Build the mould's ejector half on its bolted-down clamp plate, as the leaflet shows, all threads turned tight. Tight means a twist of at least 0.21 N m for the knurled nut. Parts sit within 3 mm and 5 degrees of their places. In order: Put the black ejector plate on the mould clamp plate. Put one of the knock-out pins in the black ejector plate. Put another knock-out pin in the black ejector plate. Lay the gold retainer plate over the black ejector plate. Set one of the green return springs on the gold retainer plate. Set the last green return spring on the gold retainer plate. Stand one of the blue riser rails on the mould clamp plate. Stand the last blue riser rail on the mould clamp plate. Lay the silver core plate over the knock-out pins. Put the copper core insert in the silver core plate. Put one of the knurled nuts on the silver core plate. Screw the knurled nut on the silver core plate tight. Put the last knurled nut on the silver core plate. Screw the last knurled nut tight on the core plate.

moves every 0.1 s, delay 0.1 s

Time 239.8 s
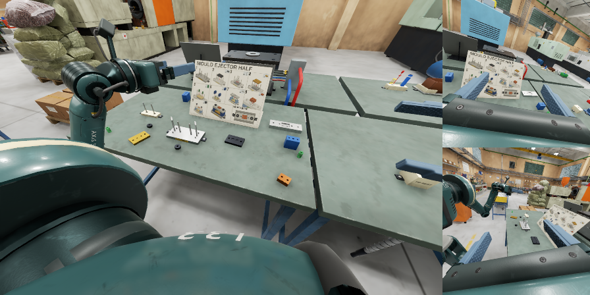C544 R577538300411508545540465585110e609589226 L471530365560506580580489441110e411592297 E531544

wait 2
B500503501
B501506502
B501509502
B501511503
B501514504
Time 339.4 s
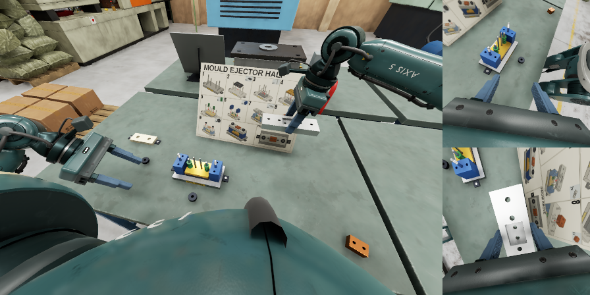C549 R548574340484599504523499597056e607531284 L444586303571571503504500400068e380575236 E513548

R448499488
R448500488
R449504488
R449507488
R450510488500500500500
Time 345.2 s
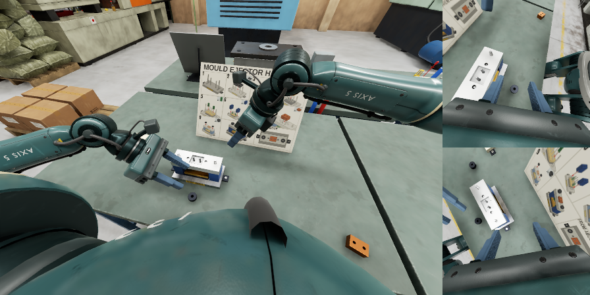C549 R515575331466591523552498585068e603533287 L478589303570571492489500401052e375555270 E513548

R512495503502503502500 L514501500500502500500
R512494503501503502500 L514501500500502500500
R512494503501504502500 L513501500
R517492504502505503500 L518502500500502500500
R531486507504509505500 L534503499501504500500
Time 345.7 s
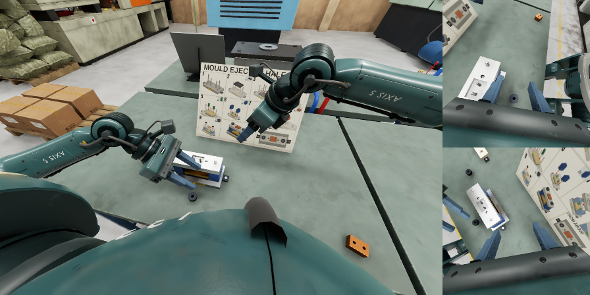C549 R522572332464589528558498581068e610533282 L486590303570571490486500401052e383570277 E513548

R544480510506512508500 L548504498501506500500e548537539
R549478512507513508500 L553504497500507500500
R549478512507513508500 L552504496500507500500
R548477511508514508500 L551504493500507500500
R546479510508513507500 L551504490500506500500
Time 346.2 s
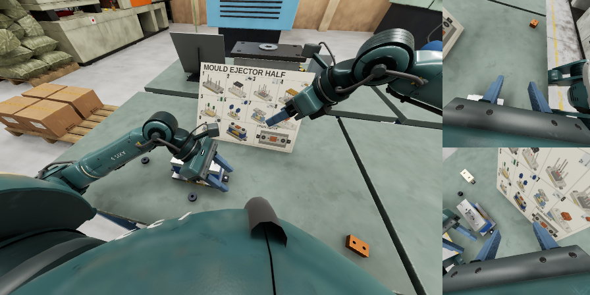C549 R546561338460578547575499566068e626535262 L513592301568571482474500403052e413586297 E513548

R539483509506510505500 L551503486501506500500
R527487507504508504500 L549504483500507500500
R513493504 L548504481500507499500
L547504479500506499500
L548504478500506500500
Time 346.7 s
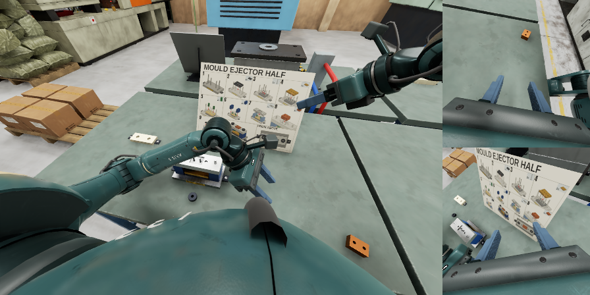C549 R562553342462571559584500554068e630535254 L541595292565571473462500408052e441591304 E513548

L547504478500506500500e549501498
L547504478500506499500e548500495
Re500497499 L547504478500506499500e547497494
L547504478500507500500e546494492
L547504479500507499500
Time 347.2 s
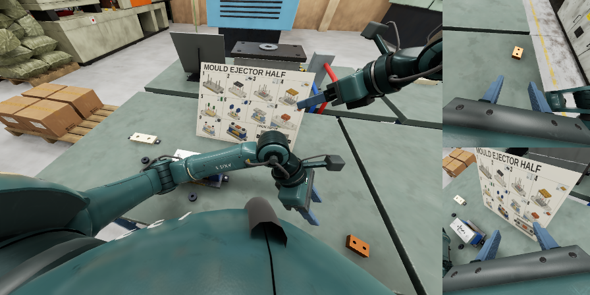C549 R561553342462571559584500554068e630534254 L567597280561571465450500413052e469589302 E513548

L545504480500506499500
L539506482499505500500
L528510487
L516511493500501499500
L506507497
